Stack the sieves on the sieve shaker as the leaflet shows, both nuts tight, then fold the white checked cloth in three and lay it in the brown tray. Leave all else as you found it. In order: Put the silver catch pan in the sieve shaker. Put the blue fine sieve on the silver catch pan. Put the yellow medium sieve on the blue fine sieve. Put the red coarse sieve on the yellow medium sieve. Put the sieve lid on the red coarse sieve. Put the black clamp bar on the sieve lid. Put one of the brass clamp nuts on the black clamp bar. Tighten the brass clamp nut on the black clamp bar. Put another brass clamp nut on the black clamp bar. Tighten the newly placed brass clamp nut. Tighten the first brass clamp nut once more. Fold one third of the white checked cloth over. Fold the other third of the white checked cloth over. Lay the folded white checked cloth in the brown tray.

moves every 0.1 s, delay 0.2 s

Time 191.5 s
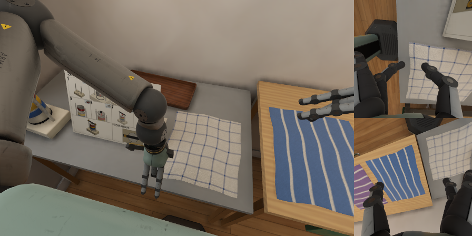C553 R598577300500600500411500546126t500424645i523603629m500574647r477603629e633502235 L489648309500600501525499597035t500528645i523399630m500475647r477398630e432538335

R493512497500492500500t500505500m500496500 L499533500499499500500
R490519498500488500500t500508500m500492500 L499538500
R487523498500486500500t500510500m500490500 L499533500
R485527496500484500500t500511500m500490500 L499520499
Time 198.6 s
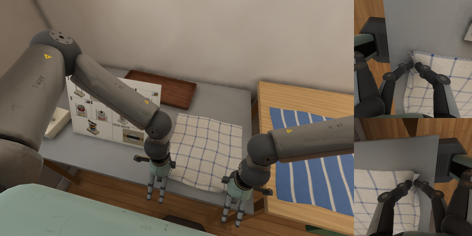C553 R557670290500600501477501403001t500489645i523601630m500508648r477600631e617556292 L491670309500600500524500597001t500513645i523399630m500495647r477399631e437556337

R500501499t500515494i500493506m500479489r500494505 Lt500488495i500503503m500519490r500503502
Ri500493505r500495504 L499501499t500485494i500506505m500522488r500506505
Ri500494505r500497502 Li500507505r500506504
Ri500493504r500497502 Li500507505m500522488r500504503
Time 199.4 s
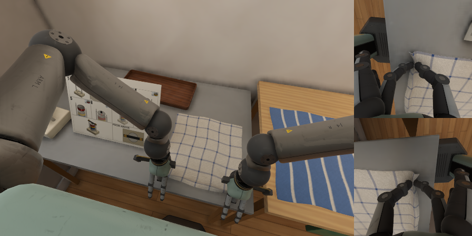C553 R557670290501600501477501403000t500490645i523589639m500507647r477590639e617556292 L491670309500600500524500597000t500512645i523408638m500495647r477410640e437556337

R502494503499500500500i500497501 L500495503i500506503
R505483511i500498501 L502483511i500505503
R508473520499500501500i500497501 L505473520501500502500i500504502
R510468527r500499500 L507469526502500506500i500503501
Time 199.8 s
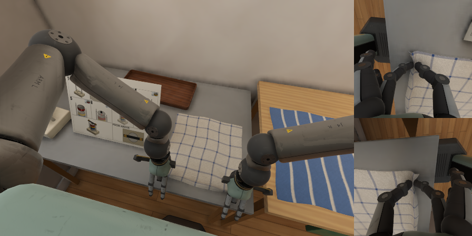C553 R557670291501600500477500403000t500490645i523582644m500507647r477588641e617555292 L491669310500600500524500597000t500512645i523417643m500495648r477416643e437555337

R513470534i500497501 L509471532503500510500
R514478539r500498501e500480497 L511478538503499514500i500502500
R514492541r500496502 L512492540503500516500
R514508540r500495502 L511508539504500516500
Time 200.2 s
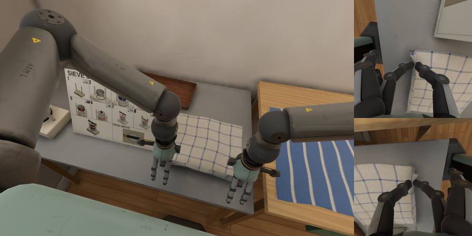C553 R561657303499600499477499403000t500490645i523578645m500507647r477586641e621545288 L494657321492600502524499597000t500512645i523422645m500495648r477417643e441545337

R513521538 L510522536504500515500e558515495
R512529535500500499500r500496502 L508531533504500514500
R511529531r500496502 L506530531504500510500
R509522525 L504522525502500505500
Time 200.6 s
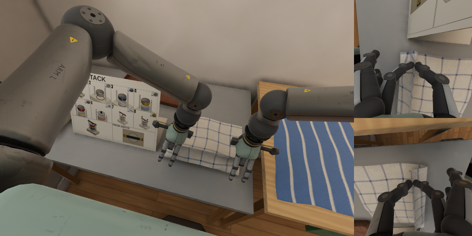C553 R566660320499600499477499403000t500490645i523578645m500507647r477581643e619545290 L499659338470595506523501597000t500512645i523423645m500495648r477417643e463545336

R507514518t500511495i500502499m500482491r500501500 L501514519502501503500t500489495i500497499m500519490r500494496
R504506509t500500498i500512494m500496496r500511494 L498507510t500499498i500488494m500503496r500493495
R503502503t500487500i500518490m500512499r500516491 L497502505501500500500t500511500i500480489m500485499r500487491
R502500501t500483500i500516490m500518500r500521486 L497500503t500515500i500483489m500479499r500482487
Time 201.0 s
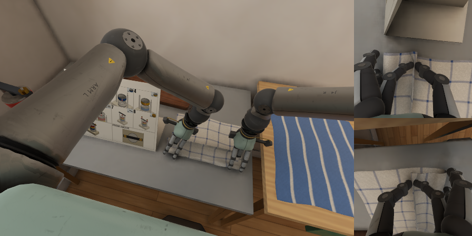C553 R569669331499600499477499403000t500490645i523578645m500507647r477578645e614552293 L502668348461592509523501597000t500512645i523423645m500495648r477417643e476554333

R500499502t500483500i500512491m500519501 L499499502t500516500i500487491m500479500r500483487
R500496502t500490500i500509493m500511501 L500497502t500509500m500488500r500489491
R500491502t500496500m500504500 L500491503i500493494m500496501r500496496
R500483501 L500482502t500501500i500496496r500498498
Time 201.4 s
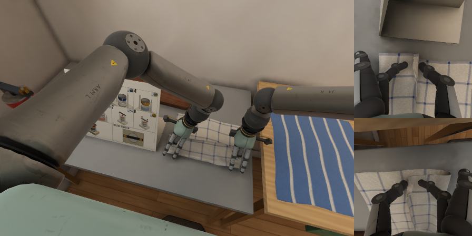C553 R571670334500600499477499403028t500477645i523596634m500522647r477599632e614552294 L502669351460591510523500597028t500524645i523403634m500478646r477402634e477554333

R499482501r500501499 L500482500i500497497r500499499
R499490500 L499491499i500499499
hold
L499500500
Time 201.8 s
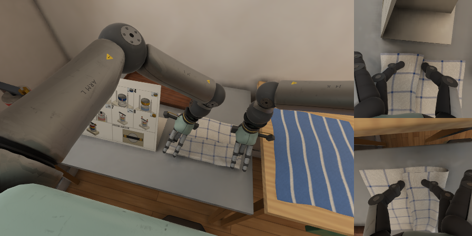C553 R571664335500600499477499403036t500473645i523602630m500526647r477602630e615549293 L502663352460591510523499597036t500528645i523398630m500474647r477398629e476550333

hold
hold
hold
L499499498
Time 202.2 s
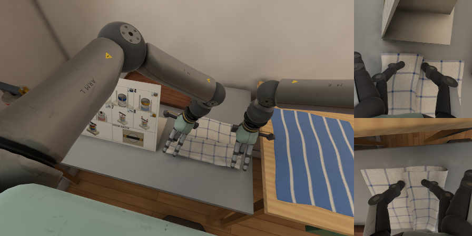C553 R571664335500600499477499403036t500473645i523602630m500526647r477603629e615549293 L502663352460591510523500597036t500527645i523397629m500474647r477397629e476550333

hold
hold
hold
R501497505501500500500 L501498506500501500500
R503495511501501500500 L504496513
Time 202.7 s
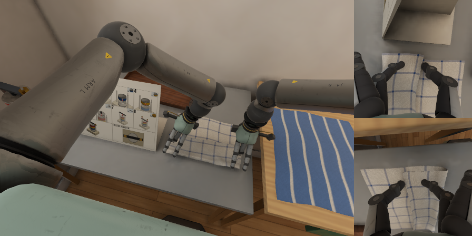C553 R571664335500600499477499403036t500473645i523602630m500526647r477603629e615549293 L502663352460591510523500597036t500527645i523397629m500474647r477397629e476550333

R505494518501502500500e492496505 L506495520499502500500
R506495523500502500500 L507496526500502499500
R507496527500502500500 L508497530499502496500
R508497530 L509498533498502492500
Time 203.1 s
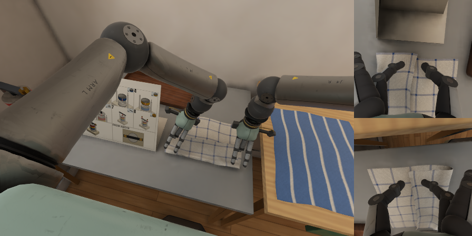C553 R572662340500600500475500403036t500473645i523602630m500526647r477603629e613547294 L504661358460591510525500597036t500527645i523397629m500474647r477397629e478550333

R508501531500501500500 L508501535497501488500
R508503530500501499500 L508504534497501486500
R507505526501501499500 L507505529496501485500
R505505521 L505506525496500484500
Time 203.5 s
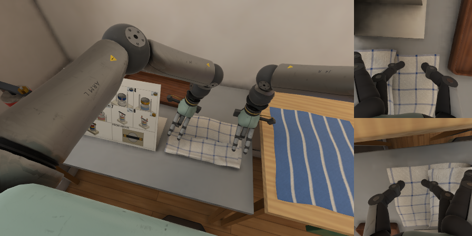C553 R576661353499600500473500404036t500473645i523602630m500526647r477603629e607548298 L508660372471595508527501596036t500527645i523397629m500474647r477397629e477551333

R504504515 L503505519497500485500
R503502511 L501503513497500487500
R501501505 L500501505498500492500
L500499500
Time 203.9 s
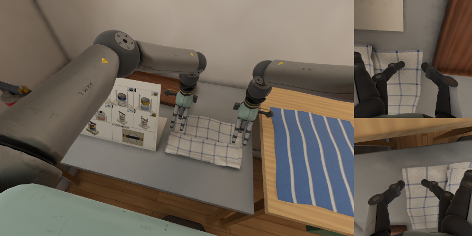C553 R579664363500600500472500404036t500473645i523602630m500526647r477603629e600552301 L512663383493600502528501596036t500527645i523397629m500474647r477397629e470555335

hold
hold
hold
hold
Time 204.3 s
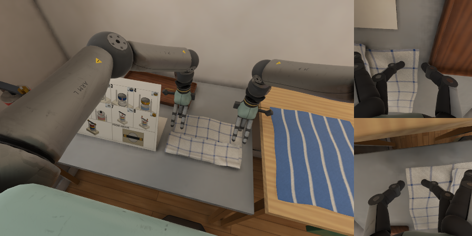C553 R579664364500600500472500404036t500473645i523602630m500526647r477603629e599553302 L513664385500600500528500596036t500527645i523397629m500474647r477397629e467556335

R500505499t500499500m500501500 L499505497t500501500m500499500
R501514501 L499514493
R501517501 L498516492
R500510500 L499510495501500499500
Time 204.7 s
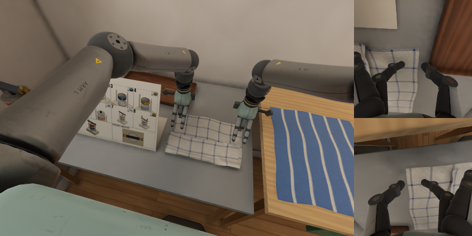C553 R579664365500600501472501404036t500473645i523602630m500526647r477603629e599553302 L513664385500600500528500596036t500527645i523397629m500474647r477397629e467557335

R499504499500500500500 L499503498501500499500
R499502499 L499502498
R500503499
R500503499
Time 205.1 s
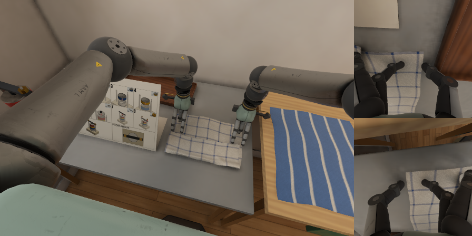C553 R580670365500600500472500404037t500472645i523602630m500527647r477603629e597557303 L513669383500600500528500596037t500528645i523397629m500474646r477397629e466559336

R500503499
R500503499
R500503499500500500500
hold
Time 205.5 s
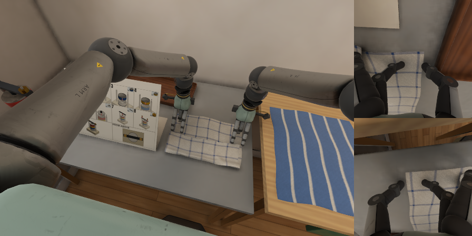C553 R580671366500600500472500404037t500472645i523602630m500527646r477603629e596558304 L513669383500600500528500596036t500528645i523397629m500474646r477397629e466559336

Rm500499501 Lm500498501
Rt500504500m500498501 Lt500496500m500503500
Rt500505500m500496501 Lt500495500m500504500
R500502499t500505500 Lt500495500
Rt500505500m500496501 Lt500495500m500504501
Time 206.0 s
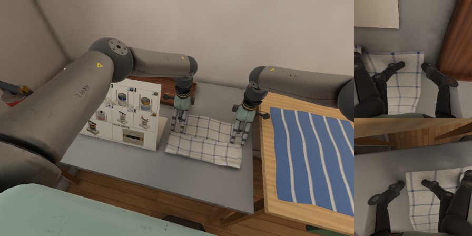C553 R580671366500600500472499404037t500472645i523602630m500527646r477603629e596558304 L513669383500600500528500596035t500528645i523397629m500474646r477397629e467559336

Rt500505500m500496501 Lt500495500m500504501
Rt500505500m500496501 L499502499t500495500m500504501
Rt500505500m500496500 Lt500495500m500504500
R500502499t500505500m500496500 Lt500495500m500504500
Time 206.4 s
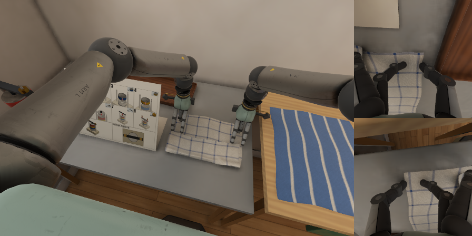C553 R580671366500600500472499404028t500477645i523602630m500523646r477603629e596558304 L513669383500600500528500596027t500523645i523397629m500478646r477397629e466559336

Rt500505500m500496500 Lt500495500m500504500
Rt500505500m500496501 Lt500495500
Rt500505500m500497501 Lt500495500m500504500
Rt500505500m500496501 L499501499t500495500
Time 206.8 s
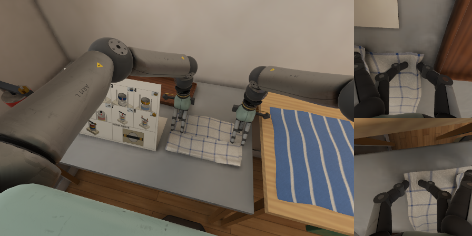C553 R580671366500600500472500404017t500483645i523602630m500518646r477603629e596558304 L513669384500600500528499596017t500517645i523397629m500482646r477397629e466559336

Rt500505500m500496500 Lt500495500m500504501
Rt500506500m500495500 L499502499t500495500m500504501
Rt500506500m500499500 Lt500495500m500504500
Rt500506500m500501500 Lt500495500m500504500
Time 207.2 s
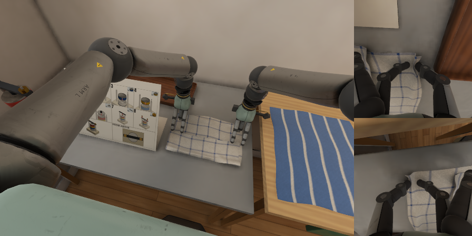C553 R580671366500600500472500404011t500487645i523602630m500516647r477603629e596558304 L513669384500600501528499596010t500513645i523397629m500486646r477397629e466559336

Rt500506500 Lt500495500m500505500
Rt500506500 Lt500494500
Rt500503499m500495499r500499501 Lt500493499m500500499
R499503497t500507496i500497502m500487495r500496504 L498502497t500494497m500507497r500501501
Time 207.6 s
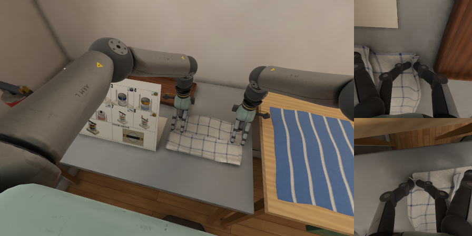C553 R580671366500600500472500404002t500494645i523602630m500514646r477603629e596558304 L513669384500600501528499596003t500509646i523397629m500489647r477397629e466559336

Rt500511494i500494505m500480492r500494505 L498502497t500490495i500504504m500515494r500504504
Rt500512493i500494505m500480491r500494505 Lt500486493i500506505m500522490r500506505
Ri500494505m500480492r500494505 Lt500486493i500506505m500522490r500506505
Ri500494505r500494505 Li500506505r500506505
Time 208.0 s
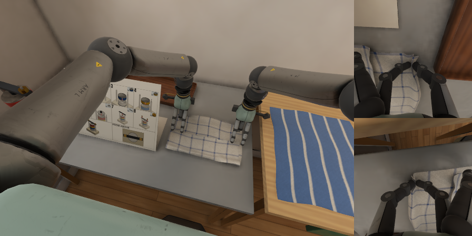C553 R580671366500600500472500404000t500496645i523600631m500514646r477601631e596558304 L513669384500600501528499596002t500507646i523398629m500488647r477398629e466559336

Ri500493505r500493505 Li500506505r500506505
Rt500512494i500493504 Li500507505r500507505
Ri500496503
Ri500495503r500497502
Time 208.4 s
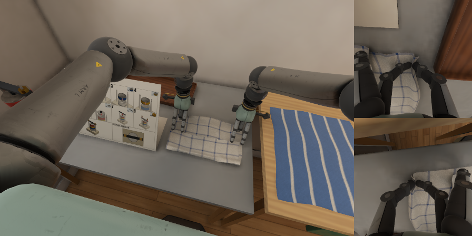C553 R580671366500600500472500404000t500495645i523592638m500513646r477592638e596558304 L513669384501600501528499596000t500507645i523405636m500490646r477405636e466559336

Ri500495503r500496502 Li500504502r500504502
R499496494i500498501 L498495495500500504500i500504503r500504502
R497484487i500498501 L497484490502500511500i500505503r500505503e517495496
R496473480r500496502 L496472483504500515500r500505503e518487497
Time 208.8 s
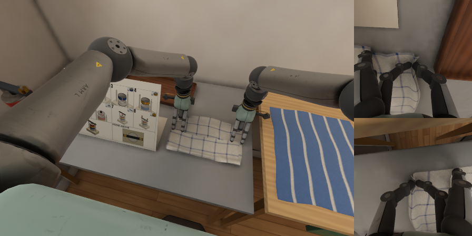C553 R580671366500600500472500404000t500495645i523585642m500513646r477587641e596558304 L513669384501600501528499596000t500507645i523412640m500490646r477412640e466559336

R494467472i500498501r500496502 L495466474504500517500i500500499e520480495
R491469466r500496502 L493469468505500518500i500500499e523476494
R488477462i500498501r500496502 L491478463505500517500i500502501r500501500e523481492
R487491461 L490493461504500514500i500505503e520492493
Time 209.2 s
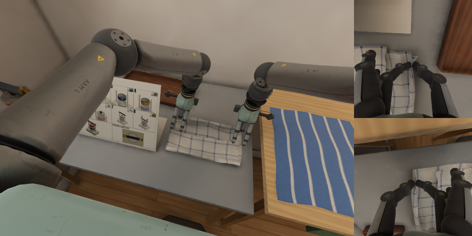C553 R578662357500600500472500404000t500495645i523584643m500513646r477583643e605549299 L510659376481598505528500596000t500507645i523416643m500490646r477417643e471553334

R487508461 L489509461502500509500i500506503r500501500e512500496
R487521465i500499500r500498500 L489522465500500504500i500503501r500502501e507505498
R489529467 L490529467r500503501e504511499
R490526471499500500500i500498501r500499500 L491526471i500501500r500503501
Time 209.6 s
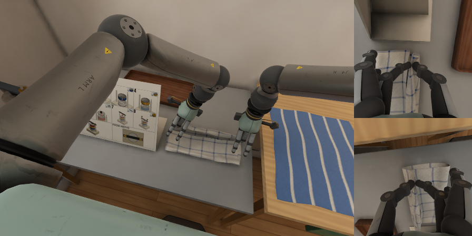C553 R574656344500600501472501404000t500495645i523582644m500513646r477580645e614545294 L507655363463592511528500596000t500507645i523419644m500490646r477419644e477547333

R491520473i500497501 L492519474
R493511480t500509495i500499500m500484493r500502499 L494510481t500489494i500499499m500518492r500498499
R496504489t500496498i500510494m500495497r500511495 L497503489t500502498i500489494m500505497r500488494
R498500494t500482500i500520488m500509500r500518490 L498500494t500516500i500479487m500489500r500482490
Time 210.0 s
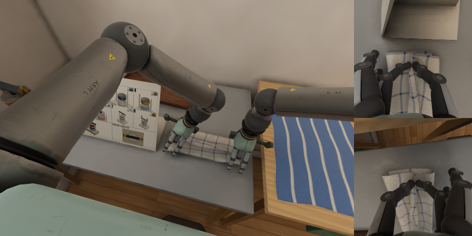C553 R569668328500600499472499404000t500495645i523580644m500513646r477578645e616552292 L502666348461591511528501596000t500507645i523422645m500490646r477422645e477550333

R498499496t500478500i500517489m500514501r500517489 L498499496t500520500i500482489m500483501r500484490
R498497497t500480501i500513490m500515502r500513491 L498497496t500519500i500488492m500483501r500488491
R498496496t500488500i500507494r500510492 L498495497t500511500i500493494r500491492
R499490496t500495500r500506495 L498490497m500497500r500494495
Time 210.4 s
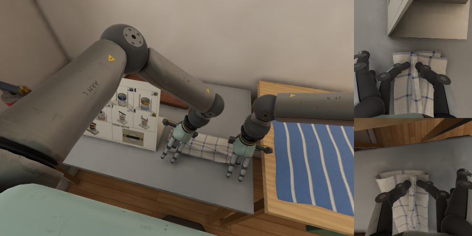C553 R568669325500600499472499404010t500487644i523593637m500515645r477591638e617553292 L502667345461591511528501596010t500514645i523408637m500486646r477409638e476551333

R499482496 L499483496m500499500
R499482498 L499483497i500498499
R499491498r500502498 L499491498
R499498499
